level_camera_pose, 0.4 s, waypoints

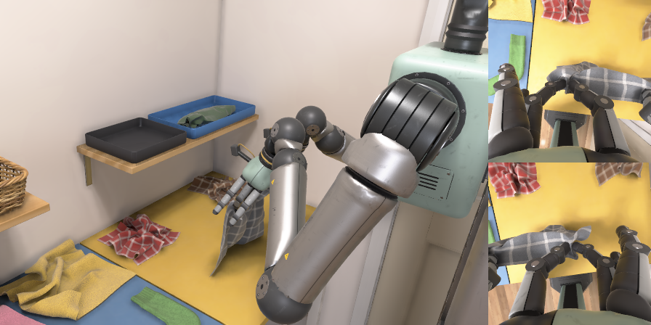R 110 520 1043, -34 90 27, 61 -1 79, 0, tips 0 -6 146, 23 77 145, 0 11 147, -23 77 145. L 35 521 921, -38 90 21, 47 0 88, 0, tips 0 6 145, 23 -88 141, 0 -12 147, -23 -77 145. Base. Camera 1549, 3 41 91, 100 -8 0
R528630511466590527561499579000t500500500i500500500m500500500r500500500 L509630480462590521547500588000t500500500i500500500m500500500r500500500 B500500500

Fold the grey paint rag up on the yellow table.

Rt500512494i500500499m500482492 Lt500489495i500499499m500518492
